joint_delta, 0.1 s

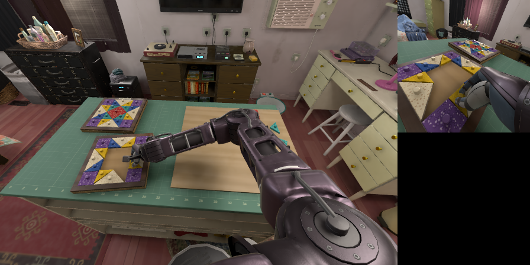R joints 69 30 -97 101 26 -49 109, 521 41 888, 3 50 -87, 100 -6 0, 3, tips 13 27 105, 13 48 105, 6 36 61, -8 34 54, -18 33 49. Torso joints 696. Base. Head -28 48. Camera 115 -33 1417, 59 -32 -74, -47 -88 0

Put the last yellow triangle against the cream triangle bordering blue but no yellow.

R502501501503502498499509t500492500i500508500m500500500r500500500l500500500 B500500500
